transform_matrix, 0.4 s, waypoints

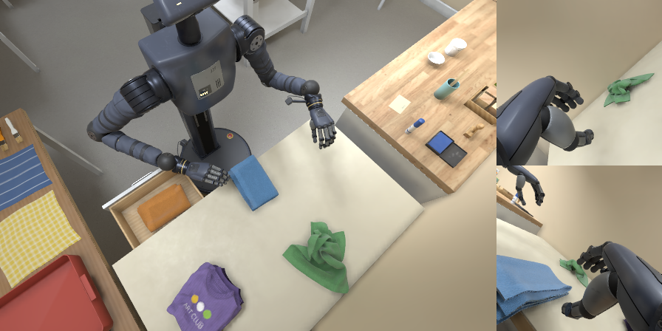R 362 -156 909, 59 42 -69, 57 39 72, 70, tips 15 4 125, 21 89 125, 4 89 125, -12 90 121, -27 90 109. L 521 235 986, 57 -27 -77, -70 33 -64, 46, tips 15 -16 124, 21 -77 125, 4 -78 125, -12 -78 122, -28 -80 109. Base. Camera 683 -291 1839, -29 26 -92, 63 77 2
right matrix: -0.575 0.566 0.591 0.362 0.818 0.393 0.419 -0.156 0.005 0.725 -0.689 0.909; gripper: 0.070; thumb: 0.015 0.004 0.125; index: 0.021 0.089 0.125; middle: 0.004 0.089 0.125; ring: -0.012 0.090 0.121; little: -0.027 0.090 0.109
left matrix: -0.426 -0.699 0.575 0.521 -0.905 0.327 -0.274 0.235 0.003 -0.637 -0.771 0.986; gripper: 0.046; thumb: 0.015 -0.016 0.124; index: 0.021 -0.077 0.125; middle: 0.004 -0.078 0.125; ring: -0.012 -0.078 0.122; little: -0.028 -0.080 0.109
base: 0.000 0.000 0.000

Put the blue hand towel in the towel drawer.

right matrix: -0.360 0.571 0.738 0.312 0.933 0.217 0.287 -0.041 0.004 0.791 -0.611 0.832; little: -0.027 0.091 0.109
left matrix: -0.426 -0.698 0.575 0.521 -0.905 0.326 -0.274 0.235 0.004 -0.637 -0.771 0.986; thumb: 0.015 -0.017 0.124; middle: 0.004 -0.077 0.125; ring: -0.012 -0.077 0.121; little: -0.027 -0.080 0.109
